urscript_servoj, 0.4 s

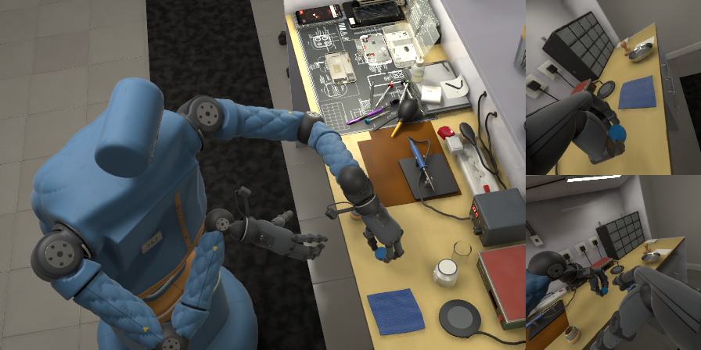R joints 66 -1 -73 117 3 -85 124, 464 191 157, 19 82 -53, 98 -22 0, 96, tips 17 -13 122, 29 106 123, 6 107 125, -18 107 121. L joints 59 48 -38 104 46 -76 30, 633 289 65, 5 0 -100, -99 13 -5, 26, tips 16 -23 123, 25 -66 125, 6 -66 124, -13 -41 60. Torso joints 208. Camera 1028 -530 1527, -43 46 -78, 80 60 -9
servoj([1.1569, -0.0119, -1.2821, 2.0385, 0.0550, -1.4896, 2.1709]) # right
rq_move(0) # right
set_thumb([0.017, -0.013, 0.122]) # right
set_index([0.029, 0.106, 0.123]) # right
set_middle([0.006, 0.107, 0.125]) # right
set_ring([-0.018, 0.107, 0.121]) # right
servoj([1.0337, 0.8342, -0.6692, 1.8142, 0.7973, -1.3323, 0.5193]) # left
rq_move(186) # left
set_thumb([0.016, -0.023, 0.123]) # left
set_index([0.025, -0.066, 0.125]) # left
set_middle([0.006, -0.066, 0.124]) # left
set_ring([-0.013, -0.041, 0.060]) # left
set_torso([0.208])

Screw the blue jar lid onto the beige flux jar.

servoj([1.0997, -0.0243, -1.3386, 1.9073, -0.0637, -1.3381, 2.2520]) # right
set_index([0.029, 0.106, 0.124]) # right
servoj([0.9789, 0.9058, -0.6283, 2.0183, 0.6392, -1.5224, 0.8640]) # left
rq_move(224) # left
set_thumb([0.021, -0.062, 0.108]) # left
set_index([0.023, -0.047, 0.118]) # left
set_middle([0.006, -0.048, 0.116]) # left
set_ring([-0.013, -0.042, 0.057]) # left
set_torso([0.209])
